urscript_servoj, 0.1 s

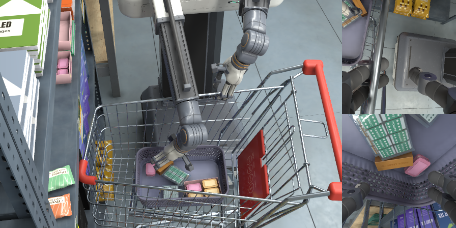R joints -6 63 231 -15 -87 69, 536 -186 650, -37 -30 -88, 53 -85 7, 74, tips 0 -46 145, 12 44 146, -12 45 147. L joints -11 76 15 23 -83 12, 419 0 833, -18 -35 -92, -98 -4 21, 25, tips 0 21 145, 12 -21 147, -12 -20 146. Torso joints 654. Camera 1496 -273 1913, -67 7 -73, 12 99 -1
servoj([-0.0998, 1.0941, 0.231, -0.2651, -1.5222, 1.2027]) # right
rq_move(106) # right
set_thumb([0.000, -0.046, 0.145]) # right
set_index([0.012, 0.044, 0.146]) # right
set_middle([-0.012, 0.045, 0.147]) # right
servoj([-0.1976, 1.3240, 0.015, 0.3956, -1.4544, 0.2064]) # left
rq_move(205) # left
set_thumb([0.000, 0.021, 0.145]) # left
set_index([0.012, -0.021, 0.147]) # left
set_middle([-0.012, -0.020, 0.146]) # left
set_torso([0.654])

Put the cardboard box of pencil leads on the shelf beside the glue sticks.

servoj([-0.0986, 1.0948, 0.231, -0.2649, -1.5208, 1.1992]) # right
rq_move(107) # right
set_index([0.012, 0.045, 0.146]) # right
set_middle([-0.012, 0.044, 0.146]) # right
servoj([-0.1922, 1.3224, 0.015, 0.3924, -1.4538, 0.2107]) # left
rq_move(202) # left
set_thumb([0.000, 0.022, 0.146]) # left
set_index([0.012, -0.024, 0.147]) # left
set_middle([-0.012, -0.021, 0.146]) # left
